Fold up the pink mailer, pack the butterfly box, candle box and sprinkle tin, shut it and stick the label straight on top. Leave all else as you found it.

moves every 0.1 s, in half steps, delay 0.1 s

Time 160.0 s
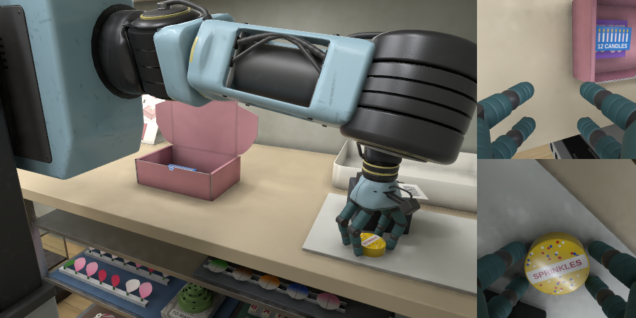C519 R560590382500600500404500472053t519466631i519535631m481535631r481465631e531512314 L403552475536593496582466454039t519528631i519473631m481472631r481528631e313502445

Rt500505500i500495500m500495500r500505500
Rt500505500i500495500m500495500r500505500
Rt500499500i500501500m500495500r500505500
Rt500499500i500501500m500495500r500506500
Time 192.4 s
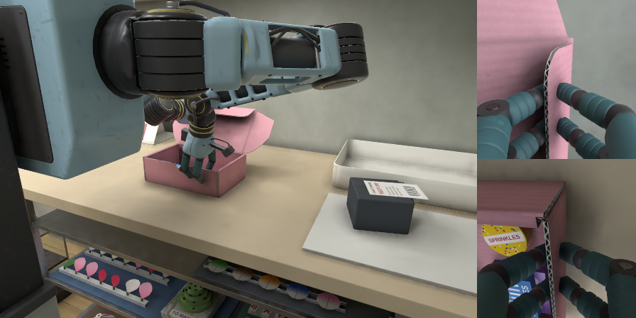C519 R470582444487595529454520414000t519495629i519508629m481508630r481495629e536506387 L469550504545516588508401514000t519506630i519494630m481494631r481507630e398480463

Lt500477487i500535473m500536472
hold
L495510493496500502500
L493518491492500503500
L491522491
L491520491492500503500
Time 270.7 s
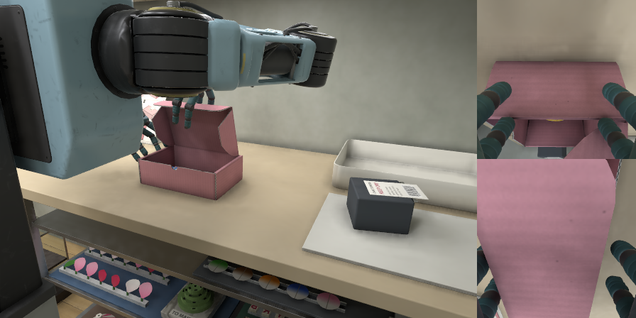C519 R466547462486598516458508410096t519443631i519556631m481556631r481444631e527507400 L431576481554580475543500590079t519548631i519453631m481452631r481548631e336505465

R485520470495502489500
R488518477497500492500
R492512483t500501500e495492506
R495508489498500498500e496494504
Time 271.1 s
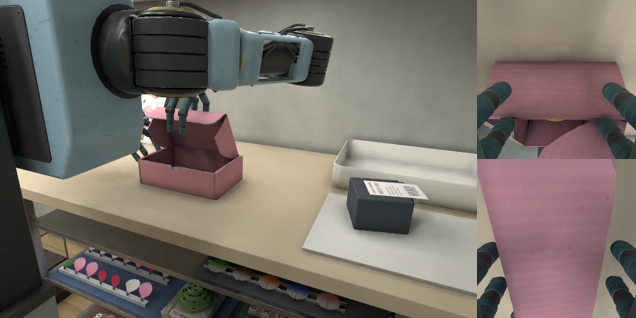C519 R463550457493599513457509410096t518443631i519556631m481556631r481444631e526507401 L431576481554580475543500590079t519548631i519453631m481452631r481548631e336506465

R499504494498500498500
hold
R500500498
hold
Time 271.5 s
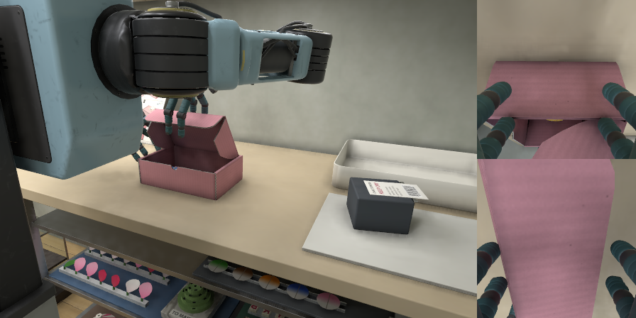C519 R463551456494599513457509410096t518443631i519556631m481556631r481444631e525506401 L431576481554580475543500590079t519548631i519453631m481452631r481548631e336506465

Rt501502500
hold
R498502498 Lr500499500
R497506494498500498500
R495512487498500496500
R492518481497500494500t500502501 Lr500499501
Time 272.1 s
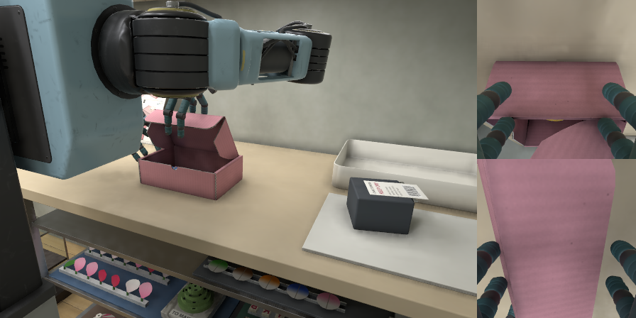C519 R463551456495599512458509410096t519444631i519556631m481556631r481444631e525506402 L431576481554580475543500590079t519548631i519453631m481452631r481548631e336506465

R490524479497502492500
R488528477495502489500
R490528479495502489500t499501501
R492528481495500491500
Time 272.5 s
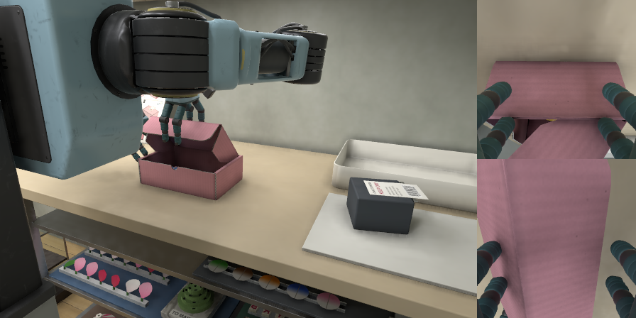C519 R461554453499599511457509410095t519444631i519556631m481556631r481444631e524506403 L431576481554580475543500590079t519548631i519453631m481452631r481548631e336506465

R494524485497500492500
R495520489 Lr500499500
R497512494498500496500t500501500
R498508496
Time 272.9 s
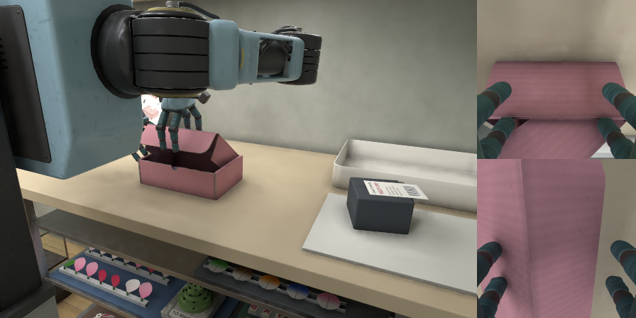C519 R460559450504599509458510410096t518444632i519556631m481556631r481444631e522507405 L431576481554580475543500590079t519548631i519453631m481452631r481548631e336506465

hold
hold
hold
R502500502t501500500i500495500m500494500
R504500504t500499500i500489500m500488500
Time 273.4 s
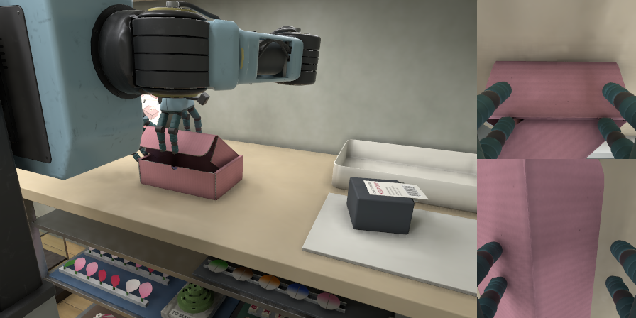C519 R460559450505599509458510410095t518444631i519556631m481556631r481444631e522507405 L431576481554580475543500590079t519548631i519453631m481452631r481548631e336506465

R503498506i500489500m500488500
R503498506500500502500i500494500m500495500r500501500 Lm500500499
R503498506t500507501i500495501m500495501r500510502
R505498507
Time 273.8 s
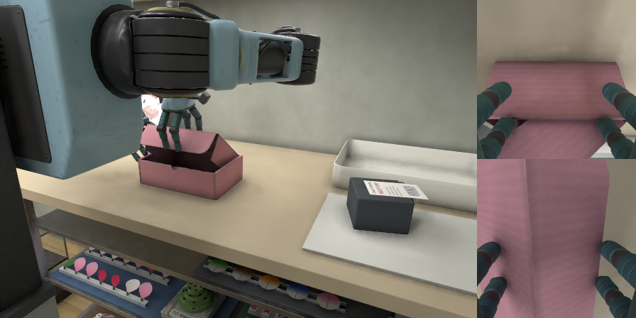C519 R460559451505600509458510410086t518443631i519546631m481545631r481444631e522507405 L431576481554580475543500590079t519548631i519453631m481452631r481548631e336506465

R505498509t500507500i500495500m500494500r500511501
R503498508t500505500m500494500r500509500 Lm500500501
R503498506t500505500i500495500r500508500
R503498506t500506500i500494500m500494500r500509500
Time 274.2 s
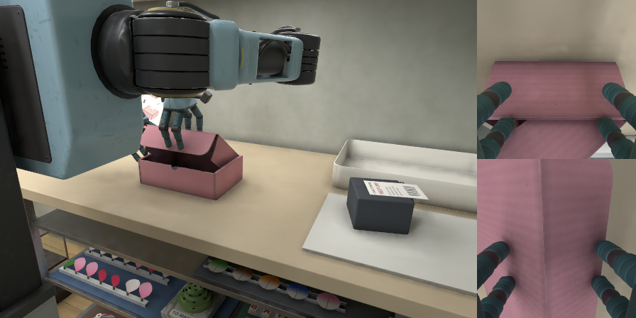C519 R461559452504600508458509410075t518451632i519542632m481542632r481452632e522507405 L431577481554580475542499591079t519548631i519453631m481452630r481548631e336506465

R503502506i500494500m500494500r500509500 Lm500501501
R503506506504500498500t500505499i500494499m500493499r500509499
R503512506506500497500t500505499i500494499m500493499r500509499
R505516509508500497500t500506499i500493499m500492499r500509499 Lm500501501
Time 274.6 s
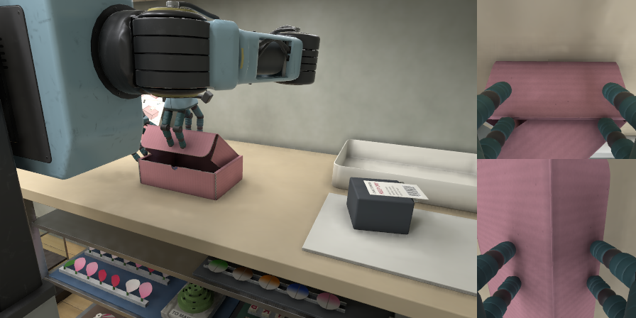C519 R461559454505600509458510410065t518456632i519537632m481537632r481457632e521507405 L431576481554580475543500590079t519548631i519453631m481452631r481548631e336506465

R509518513506500497500t500506500i500492499m500492499r500509499 Lr500498501
R510520517i500494499
R510518519
R510518517498500502500 Lm500500501
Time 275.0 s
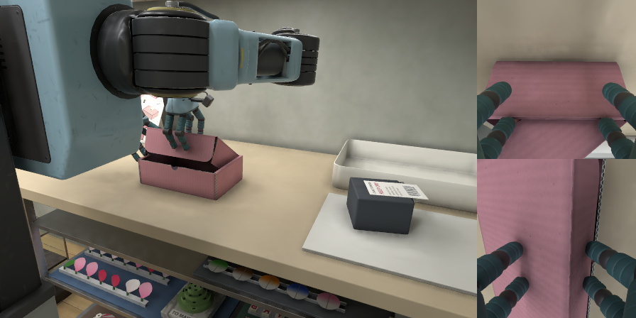C519 R462561456507599513458515410054t518463631i519533631m481533631r481466630e521508405 L431576481554580475543500590079t519548631i519453631m481452631r481549631e336506465

R508514515496500502500i500497500m500496500r500500501
R507512513t500498500i500499500m500498500r500497501
R505514507500500500500t500497500i500500501m500499500r500496501 Lr500497500
R502516502504500498500t500497500i500501500m500499500r500496501
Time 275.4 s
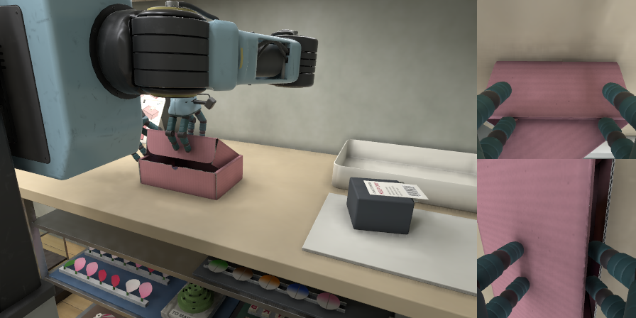C519 R463563458506599512458513410056t518463631i519535631m481535631r481465630e521509406 L431576481554580475542500591079t519548631i519453631m481453632r481549631e336506465

R500518498511500495500t500497500m500499500
R498518496515500492500i500499500r500497500
R499520494519500490500t500498500i500505500m500505500r500495500
R497520492519500490500i500505500m500506500r500495500
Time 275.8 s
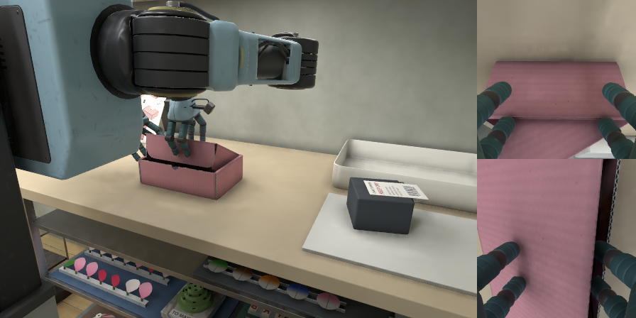C519 R463566458509598517459519411062t518460631i519538631m481538631r481462631e521510405 L431576481554580475542500591079t519548631i519453631m481452632r481548631e336506465

R499516494t500499500i500505500r500497500 Lm500500499
Ri500503500m500503500
Rt500499500r500499500
hold
